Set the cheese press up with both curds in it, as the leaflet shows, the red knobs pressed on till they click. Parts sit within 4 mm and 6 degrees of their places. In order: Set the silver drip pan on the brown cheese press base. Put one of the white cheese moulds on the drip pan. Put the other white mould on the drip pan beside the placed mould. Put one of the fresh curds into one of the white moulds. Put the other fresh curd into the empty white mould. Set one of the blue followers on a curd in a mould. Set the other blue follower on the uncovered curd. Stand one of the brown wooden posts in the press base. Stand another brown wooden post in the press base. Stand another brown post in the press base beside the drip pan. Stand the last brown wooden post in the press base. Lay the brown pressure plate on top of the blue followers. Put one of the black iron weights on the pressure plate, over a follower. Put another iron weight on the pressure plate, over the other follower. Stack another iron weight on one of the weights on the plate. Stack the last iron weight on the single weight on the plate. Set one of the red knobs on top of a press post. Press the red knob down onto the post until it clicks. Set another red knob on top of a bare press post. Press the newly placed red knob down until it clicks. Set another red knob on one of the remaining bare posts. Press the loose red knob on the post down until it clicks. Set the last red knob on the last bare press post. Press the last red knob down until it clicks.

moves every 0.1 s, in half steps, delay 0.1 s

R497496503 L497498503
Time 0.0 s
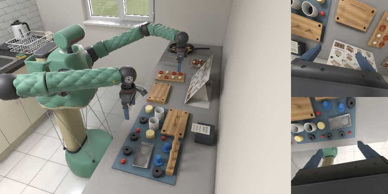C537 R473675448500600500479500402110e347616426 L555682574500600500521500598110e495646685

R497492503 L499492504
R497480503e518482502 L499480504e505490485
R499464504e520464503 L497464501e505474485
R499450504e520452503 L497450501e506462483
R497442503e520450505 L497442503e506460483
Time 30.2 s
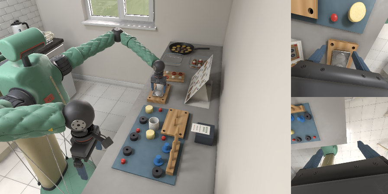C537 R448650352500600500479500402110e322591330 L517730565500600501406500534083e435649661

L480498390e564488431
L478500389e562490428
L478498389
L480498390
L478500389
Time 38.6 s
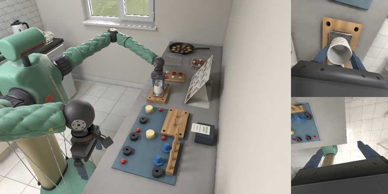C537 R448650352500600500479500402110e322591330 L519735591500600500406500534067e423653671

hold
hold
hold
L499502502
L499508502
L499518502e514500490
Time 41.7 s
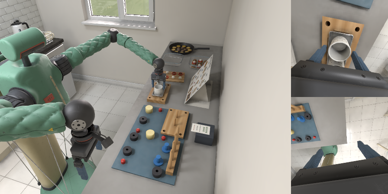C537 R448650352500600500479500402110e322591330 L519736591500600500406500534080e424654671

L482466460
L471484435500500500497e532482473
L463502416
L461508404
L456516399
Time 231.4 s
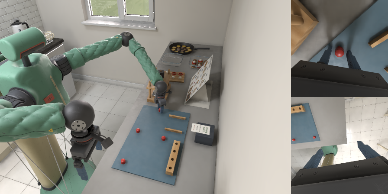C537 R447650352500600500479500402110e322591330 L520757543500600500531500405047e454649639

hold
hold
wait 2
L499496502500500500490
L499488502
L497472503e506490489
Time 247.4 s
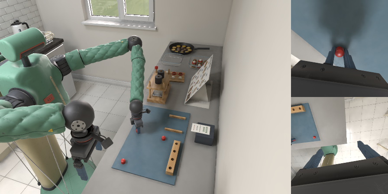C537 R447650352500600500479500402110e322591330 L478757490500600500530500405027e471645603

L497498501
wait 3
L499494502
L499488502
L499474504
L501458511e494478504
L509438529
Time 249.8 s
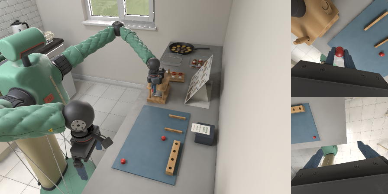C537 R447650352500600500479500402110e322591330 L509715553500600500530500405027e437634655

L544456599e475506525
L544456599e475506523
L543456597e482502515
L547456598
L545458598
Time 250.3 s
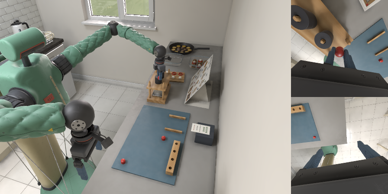C537 R447650352500600500479500402110e322591330 L521705579500600500530500405027e428636664

L544462599
L546466602e497502503
L546472602e503496497
L546478600e506500496
L543492597e511504493
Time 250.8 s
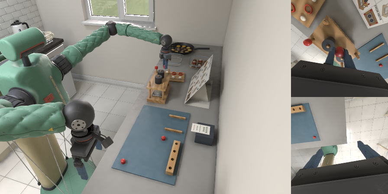C537 R448650352500600500479500402110e322591330 L533696604500600500530500405027e423637668

L536514582e516508491
L528532562
L517542537
L506538515
L498524499
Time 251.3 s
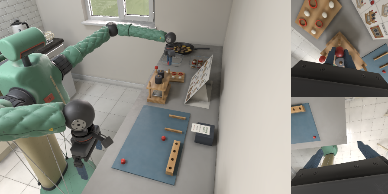C537 R448650352500600500479500402110e322591330 L542701624500600500530500405027e423640669

L497510497
hold
hold
L496496499
hold
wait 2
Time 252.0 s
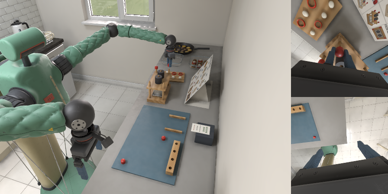C537 R448650352500600500479500402110e322591330 L543705624500600500530500405027e423641669

L497494497
L496494494
hold
hold
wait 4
L499500497
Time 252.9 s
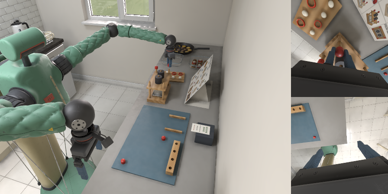C537 R448650352500600500479500402110e322591330 L542705623500600500530500405027e423641669

L499506497
L496518499
L496528499
L496530499
L498524499
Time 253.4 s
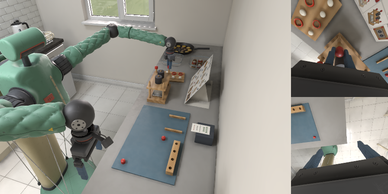C537 R448650352500600500479500402110e322591330 L542710623500600500530500405027e424643669

L498516499
L498510499
hold
hold
L496498499500500500511
Le515494488
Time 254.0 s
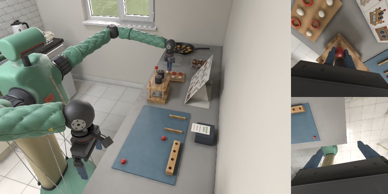C537 R447650352500600500479500402110e322591330 L543714623500600500530500405027e424644669

hold
hold
hold
L496490499
L496484499
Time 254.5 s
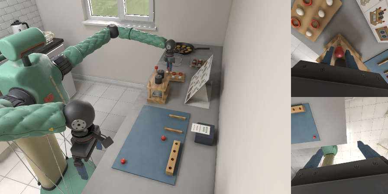C537 R448650352500600500479500402110e322591330 L543714623500600500530500405038e424643669

L498472499
L498462499
L499464497
L497476497
L497488497
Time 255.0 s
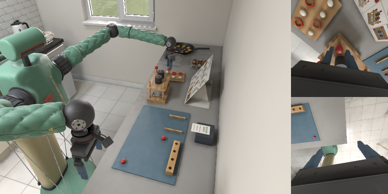C537 R448650352500600500479500402110e322591330 L543708623500600500530500405038e424642669

hold
L498496499
L498496499500500500462
hold
L496496499
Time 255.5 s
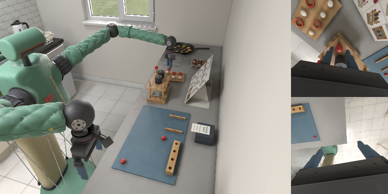C537 R448650352500600500479500402110e322591330 L543707623500600500530500405038e424642669

hold
hold
hold
L498498499
L498502499
L496508499
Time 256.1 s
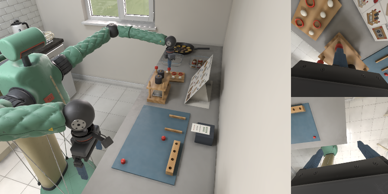C537 R448650352500600500479500402110e322591330 L543707623500600500530500405000e424642669

L496516499
L496524499
L496532501
L497540501e517502487
L499542504e516506489
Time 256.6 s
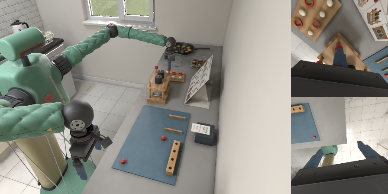C537 R447650352500600500479500402110e322591330 L542709622501600500530500405000e424643669

L499544504e516512491
L498544506e511510493
Le511508493
hold
hold
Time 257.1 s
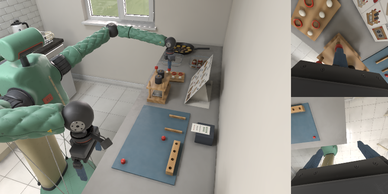C537 R447650352500600500479500402110e323590330 L543709622501600500530500405000e425642668

L494542506
L494536506
L496522507
L496504505
L496482501
L496462488500498500510
L494460460498500499507
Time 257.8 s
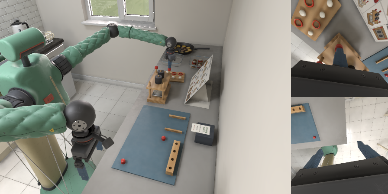C537 R448650352500600500479500402110e323591330 L543708623500600500530500405000e425642668

L497478434500500500508
L500502411500500500500e548482457
L507518399500500500506
L509526393
L507528391500500500503
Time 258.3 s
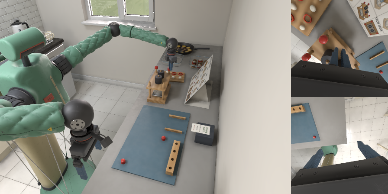C537 R447649352500600500479500402110e322591330 L544706605500600500530500405010e431638662

L505526392e558490440
L501526391500500500503
L497522389
L496524387499500497503
L494526392
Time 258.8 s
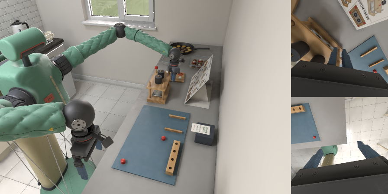C537 R448650352500600500479500402110e322591330 L546713577499600501530501405016e443636649

L492528392500500500504e556502428
L488528391e555500424
L486526392498500499503e553502425
L483526393498500499500e548506427
L480526392498500499503e550508422
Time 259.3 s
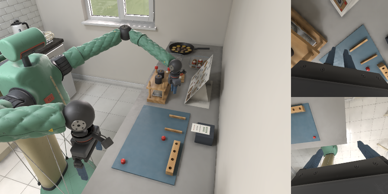C537 R448650352500600500479500402110e322591330 L544721548500600500530500405026e454635634

L476528390
L475526392500500500504
L473526398
L468528396500500500503
L465526397e536512417
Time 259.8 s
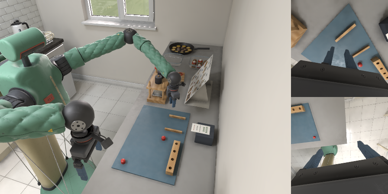C537 R447650352500600500479500402110e321591330 L538728520500600501530501405033e464636617

L462526399498500499503e535512415
L461526398e533516414
L460526400498500499503e531518413
L459524402
L459526402500500500503
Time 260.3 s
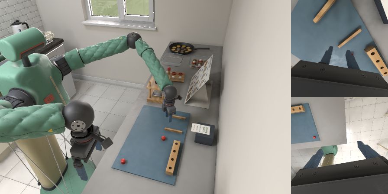C537 R447650352500600500479500402110e321591330 L529736493500600500530500405042e472637598

L464532414
L468536426
L479538455
L488536479
L497524497
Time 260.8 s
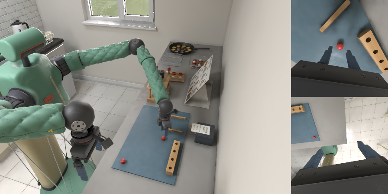C537 R448650352500600500479500402110e322590330 L521745472500600501530501405045e476642581

L497510501
L499502504
hold
hold
hold
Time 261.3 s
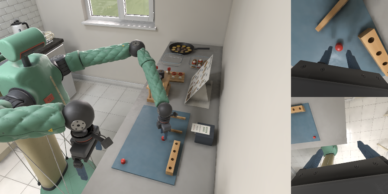C537 R447650352500600500479500402110e321590330 L521749471500600500530500405045e477644580

hold
hold
L499498504
L498498506
L498498506
hold
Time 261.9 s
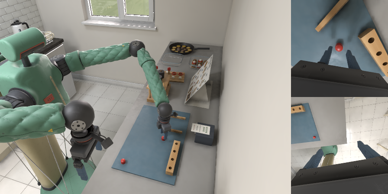C537 R447650352500600500479500402110e321590330 L521749472500600500530500405045e477644581

hold
L499502502
L499510502
L497526503e505520479
L497536503
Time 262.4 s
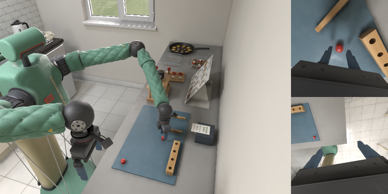C537 R447650352500600500479500402110e321590330 L521751472500600500530500405045e477645581

L499530502
L499518502
hold
L497500503
hold
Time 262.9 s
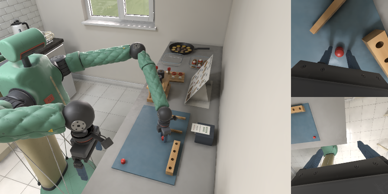C537 R447650352500600500479500402110e321591330 L521757472500600500530500405045e477648579

L499498502500500500475
hold
hold
hold
L497496503
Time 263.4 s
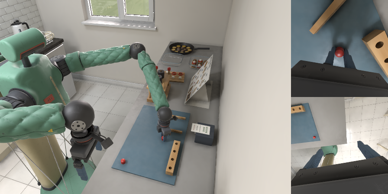C537 R447650352500600500479500402110e321591330 L521757472500600500530500405027e477648579

hold
hold
L499498502498500499490
hold
hold
hold
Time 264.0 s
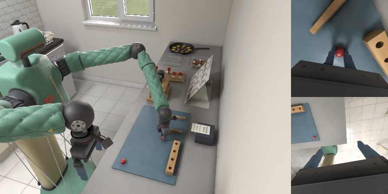C537 R447650352500600500479500402110e321591330 L521757472500600500530500405027e477648579

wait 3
L497496501
hold
hold
L497498501
hold
hold
L499494502
L499488502
L498476506
L496462513
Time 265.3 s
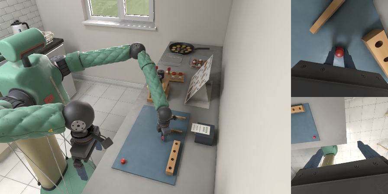C537 R447650352500600500479500402110e321591330 L521756472500600500530500405027e477648579

L493448533
L487442557
L483444583
L480446597
L481450601e473474580
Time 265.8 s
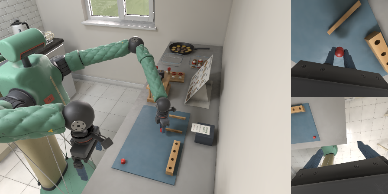C537 R447650352500600500479500402110e321591330 L519745482500600499530499405027e474640592

L481450599
L481448599502500501500
L479450600
L479450600
L479450605e453484583
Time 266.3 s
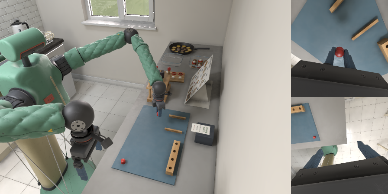C537 R447650352500600500479500402110e321591330 L514732507500600500530500405027e464633616

L480450603
L479448600
L479450600
L479450600
L481450601e443500569
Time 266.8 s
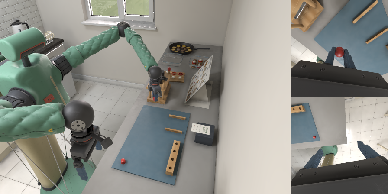C537 R447650352500600500479500402110e322591330 L509720533500600500530500405027e449630640

L480450603e438502570
L481450601e437506567
L478450602e436514565
L479452599e438516559
L481458593e445522551
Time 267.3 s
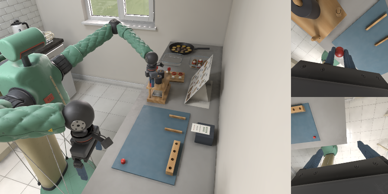C537 R447650352500600500479500402110e322591330 L504707559500600500530500405027e430632661

L484470579e455520540
L486486565e464518530
L490506541
L495518520
L498516506
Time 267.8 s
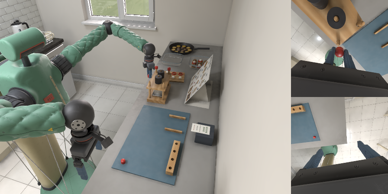C537 R447650352500600500479500402110e322591330 L500702578500600500530500405027e417637673

L498510499
hold
hold
hold
hold
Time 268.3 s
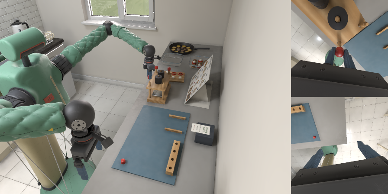C537 R448650352500600500479500402110e322591330 L500705579500600500530500405027e416639673

hold
hold
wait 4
L498502499
L498508499
L498518499
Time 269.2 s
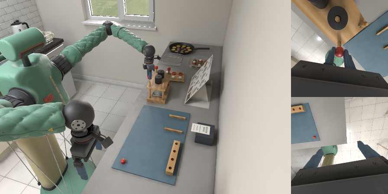C537 R447650352500600500479500402110e322591330 L500706578500600500530500405027e416639673

L497528501
L497530501
L497526501
L498516499e515516494
L498510499e511520498
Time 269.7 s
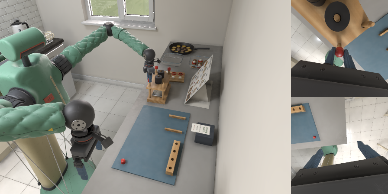C537 R448650352500600500479500402110e322591330 L501713579500600500530500405027e417641673

hold
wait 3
L498498499500500500511
hold
hold
hold
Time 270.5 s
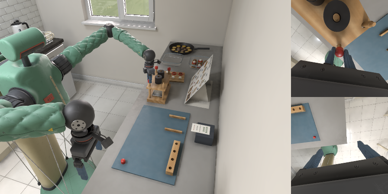C537 R448650352500600500479500402110e322591330 L501713578500600500530500405027e418643673

hold
L497498501
hold
L496492501
L496486499
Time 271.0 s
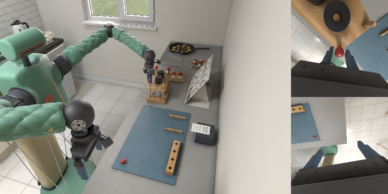C537 R448650352500600500479500402110e322591330 L501714579500600500530500405038e418644673

L496472499
L496464499
L496468499
L496480499
L498488499
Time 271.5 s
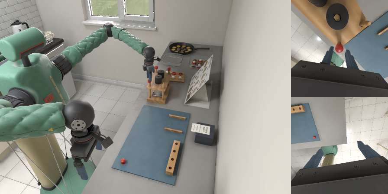C537 R447650352500600500479500402110e322591330 L500708578500600500530500405038e417643674

hold
hold
L497498501500500500462
hold
hold
hold
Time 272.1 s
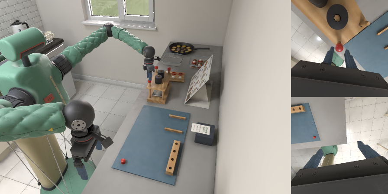C537 R448650352500600500479500402110e322591330 L500707578500600500530500405023e417642674

hold
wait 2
L498500499
L498506499
L497514501
L497522501
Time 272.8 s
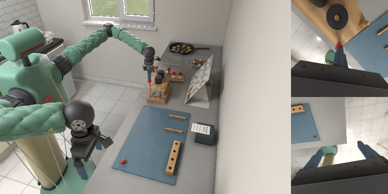C537 R447650352500600500479500402110e322591330 L500708578500600500530500405000e417643674

L497528501
L497538501
L497542503e513504492
L499544504e511500493
Le510508495
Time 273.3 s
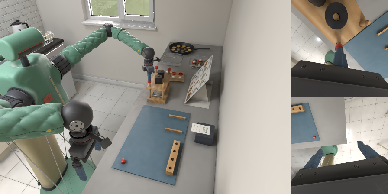C537 R447650352500600500479500402110e323590330 L500709578501600500530500405000e418643673

hold
hold
L496544507
hold
L496542505
L496536505
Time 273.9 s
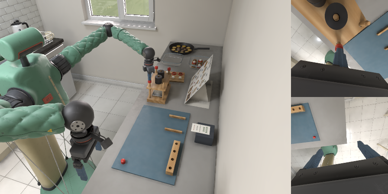C537 R447650352500600500479500402110e323590330 L500709578501600500530500405000e418643673

L496522505
L494504504
L494484500
L491466490500500500510e507482492
L482464465500500500506e522472480
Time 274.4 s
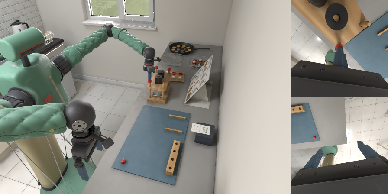C537 R448650352500600500479500402110e323591330 L501708578500600500530500405000e418643673

L475480437500500500508e535472472
L471502412e552474458
L470518401500500500508e562476447
L469526397e566476442
L469528397498500499503e569478435
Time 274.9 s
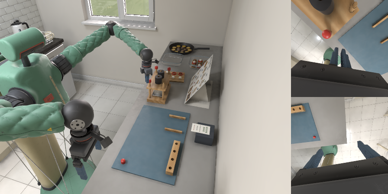C537 R447649352500600500479500402110e322591330 L495706561500600500530500405010e426637666

L468526394
L466526395500500500503
L466526394e575484416
L468526394498500499503e570482412
L468526394498500499500
